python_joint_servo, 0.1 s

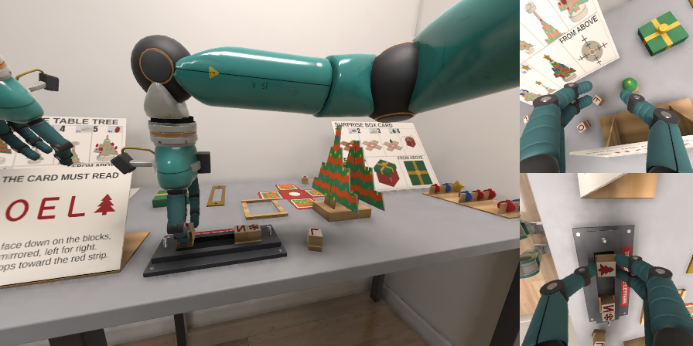R joints 101 30 -70 96 -109 91 -93, 482 46 51, 17 2 -99, 99 0 17, 21, tips 0 -20 145, 12 19 146, -12 19 146. L joints 95 84 -64 110 -115 71 -57, 615 313 170, 59 8 -80, -29 -91 -30, 39, tips 0 29 146, 12 -28 147, -12 -28 146. Torso joints 404. Base. Camera 190 -20 205, 96 -21 -21, -21 -98 0
right.servo_j([1.767, 0.515, -1.214, 1.678, -1.898, 1.592, -1.631])
right.gripper.move(0.021)
right.move_thumb(0.000, -0.020, 0.145)
right.move_index(0.012, 0.019, 0.146)
right.move_middle(-0.012, 0.019, 0.146)
left.servo_j([1.651, 1.460, -1.115, 1.924, -2.015, 1.231, -0.999])
left.gripper.move(0.039)
left.move_thumb(0.000, 0.029, 0.146)
left.move_index(0.012, -0.028, 0.147)
left.move_middle(-0.012, -0.028, 0.146)
torso.move(0.404)
base.move(0.000, 0.000, 0.000)

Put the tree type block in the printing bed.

right.servo_j([1.761, 0.514, -1.218, 1.677, -1.906, 1.586, -1.631])
right.gripper.move(0.007)
right.move_thumb(0.000, -0.011, 0.142)
right.move_index(0.012, 0.012, 0.143)
right.move_middle(-0.012, 0.011, 0.144)
left.move_middle(-0.012, -0.027, 0.146)
